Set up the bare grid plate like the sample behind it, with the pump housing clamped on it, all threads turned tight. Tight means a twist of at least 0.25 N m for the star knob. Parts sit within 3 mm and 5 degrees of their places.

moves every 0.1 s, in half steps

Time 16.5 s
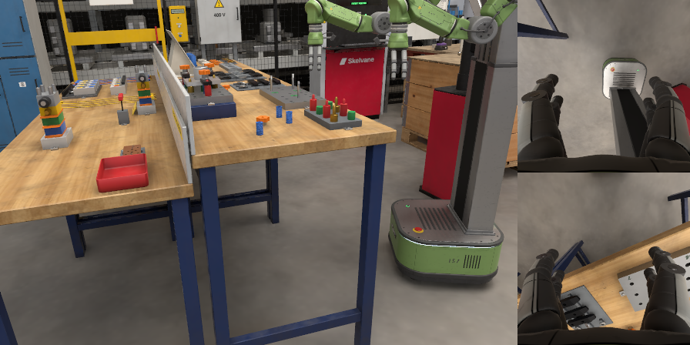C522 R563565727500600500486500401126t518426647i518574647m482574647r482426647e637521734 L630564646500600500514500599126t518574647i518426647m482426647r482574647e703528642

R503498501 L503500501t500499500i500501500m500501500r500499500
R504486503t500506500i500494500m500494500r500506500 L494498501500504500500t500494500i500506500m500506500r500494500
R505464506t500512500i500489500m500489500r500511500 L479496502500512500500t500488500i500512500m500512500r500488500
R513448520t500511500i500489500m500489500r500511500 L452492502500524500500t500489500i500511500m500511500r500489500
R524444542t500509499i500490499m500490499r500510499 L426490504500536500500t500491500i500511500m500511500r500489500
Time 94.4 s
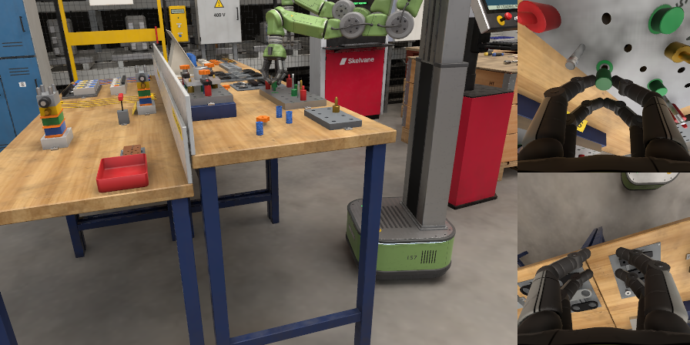C522 R536544799500600500501500400036t518474646i518526647m482526647r482474647e602506768 L512573677490598481588500452018t518517647i518483646m482494642r482506642e592519666

hold
L503502496
hold
L502500499
hold
hold
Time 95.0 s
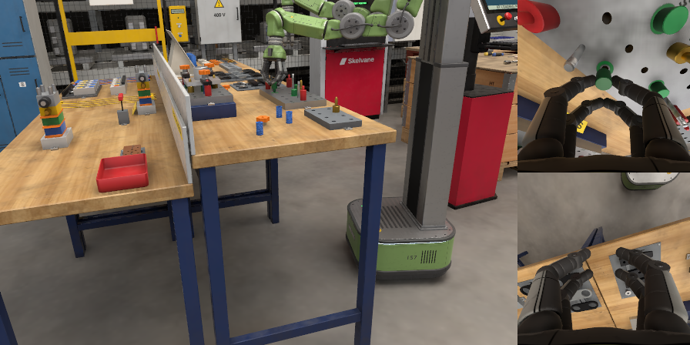C522 R536544799500600500501500400036t518474646i518526647m482526647r482474647e602506768 L512574677490598481588500452018t518517647i518483646m482494642r482506642e592520666

hold
hold
L503498496
L504498494
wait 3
L504500498
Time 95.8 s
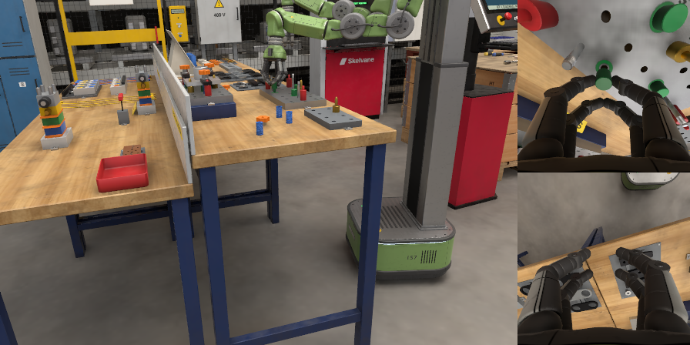C522 R536544799500600500501500400036t518474646i518526647m482526647r482474647e602506768 L512574677490598481588500452018t518517647i518483646m482494642r482506642e592520665

L504504500
L504506500
L504506500
L504508498
L504508498
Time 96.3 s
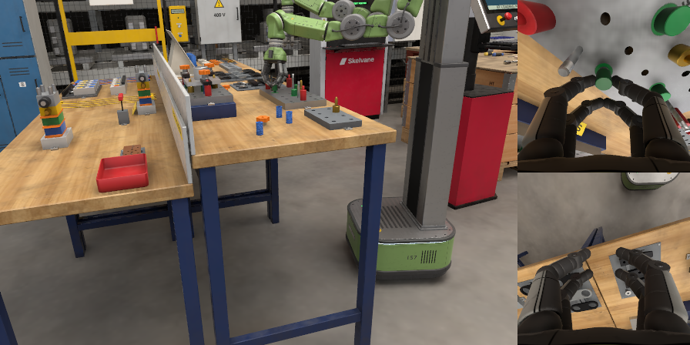C522 R536544799500600500501500400036t518474646i518526647m482526647r482474647e602506768 L513576677490598481588500452018t518517647i518483646m482494642r482506642e593521666

L504508498
L504508498
L504508498t500492497i500512496m500505498r500495498
L501508497t500501500i500501500m500501500r500499500
L501506497i500499500m500499500r500501500
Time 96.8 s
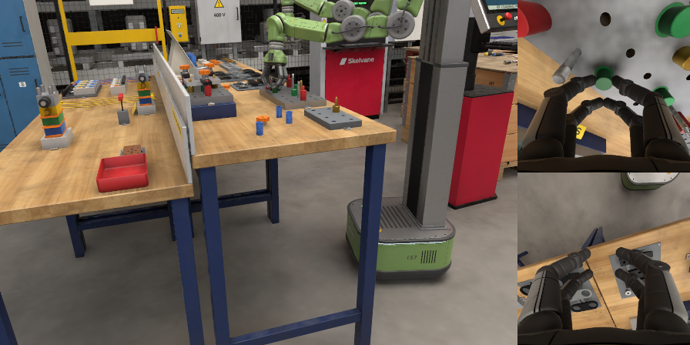C522 R536544799500600500501500400036t518474646i518526647m482526647r482474647e602506768 L512578677490598482588500452021t518518647i518482647m482493643r482507643e593522666

Lt500501500i500499500m500499500r500501500
Lt500501500i500498500m500498500r500502500
L504500498t500503500i500498500m500497500r500503500
Lt500506500i500494500m500490502r500510502
Lt500504500i500495500m500488503r500512503
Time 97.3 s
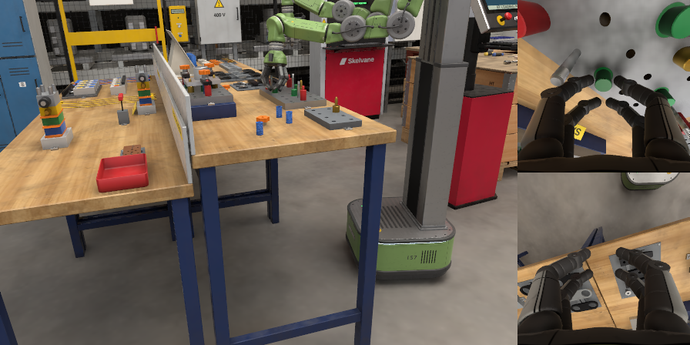C522 R536544799500600500501500400036t518474646i518526647m482526647r482474647e602506768 L513579677490598482588500452030t518523647i518477647m482487644r482513644e593523665

Li500498500m500489503r500511503
Lm500493502r500507502
Lm500496501r500504501
L501486497
L501462497
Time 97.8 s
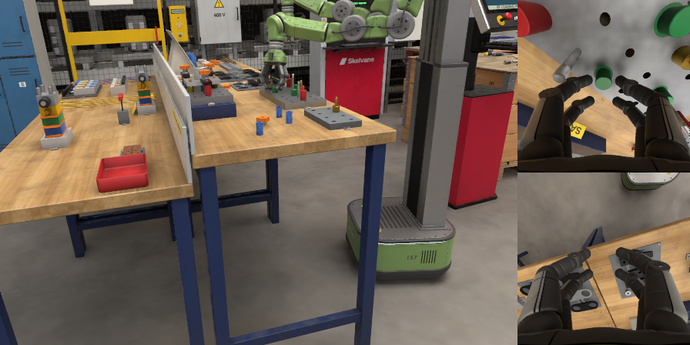C522 R536544799500600500501500400036t518474646i518526647m482526647r482474647e602506768 L513577677490598481588500452032t518524647i518476647m482478647r482522647e593522665

L506440490500502500500t500499500i500501500
L514426479500504500500
L525434456500510500500e516488478
L535456433501516497500e530506467
L546478409501520497500e543520456
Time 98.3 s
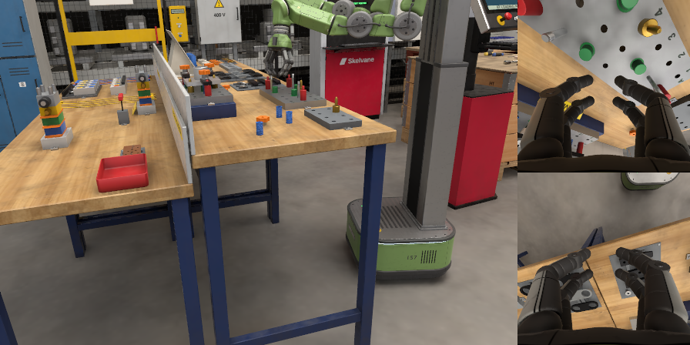C522 R536544799500600500501500400036t518474646i518526647m482526647r482474647e602506768 L518562667488598483583500444030t518523647i518477647m482477647r482523647e597519661

L551492398501524497500e551528451
Re496500502 L554500391501526497500e552532453
L554500391501526497500
L557500392499526498500
L557502392499526498500
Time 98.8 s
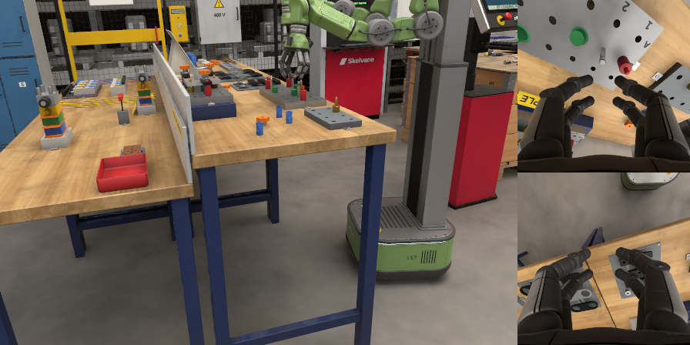C522 R536544799500600500501500400036t518474646i518526647m482526647r482474647e602506768 L532562639485598487567500426030t518523647i518477647m482477647r482523647e612526649

L557502392499526498500
L557502392499526498500
L557500392500526500500
L556500395498526501500
L556500395498524501500
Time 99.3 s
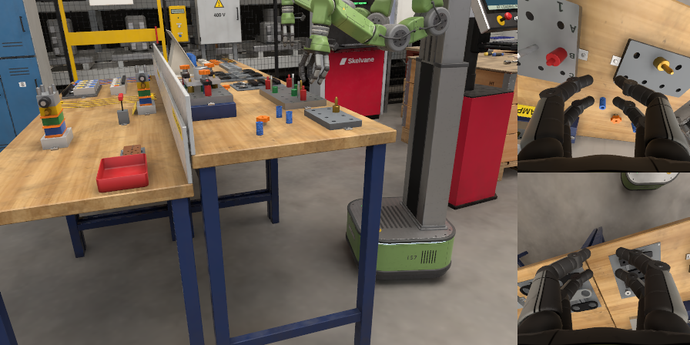C522 R536544799500600500501500400036t518474646i518526647m482526647r482474647e602506768 L547562610482598491547501412030t518523647i518477647m482477647r482523647e623531642

L555500396497524499500
L555502398497526499500
L552506404498524501500
L540510428498518501500
L521516462
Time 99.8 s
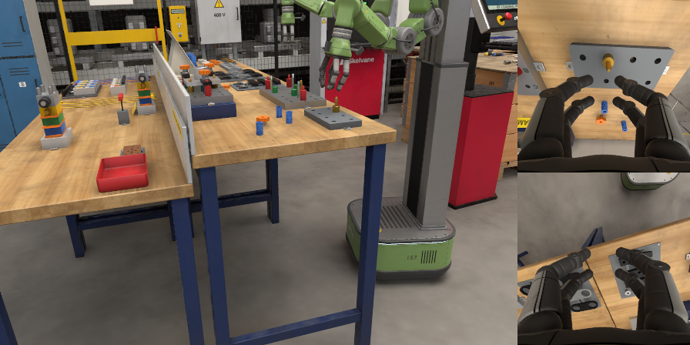C522 R536543799500600500501500400036t518474646i518526647m482526647r482474647e602506768 L559564587480598495529500404030t518523647i518477647m482477647r482523647e627533635

L509516487
L505514497498502501500
L504508500500502500500
L502504499
hold
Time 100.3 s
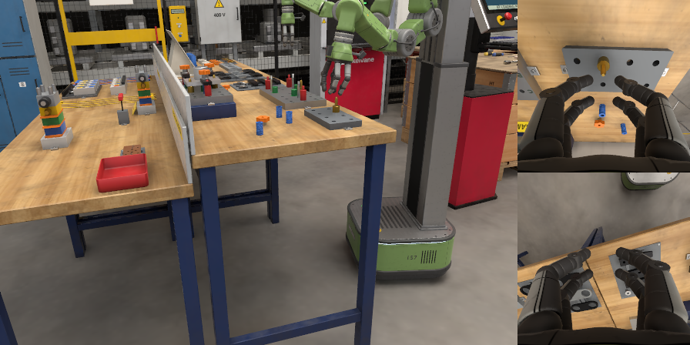C522 R536544799500600500501500400036t518474646i518526647m482526647r482474647e602506768 L560567586480598495528500404030t518523647i518477647m482477647r482523647e627535634

hold
hold
L503500501
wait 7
L501516502
L499534503
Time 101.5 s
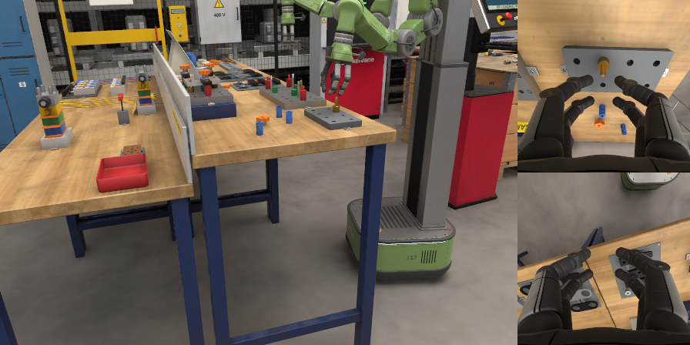C522 R536544799500600500501500400036t518474646i518526647m482526647r482474647e602506768 L559568586480598494528500404030t518523647i518477647m482477647r482523647e627536634

L501544502498500501500
L500542500
L503540501
L503536501
L502522499
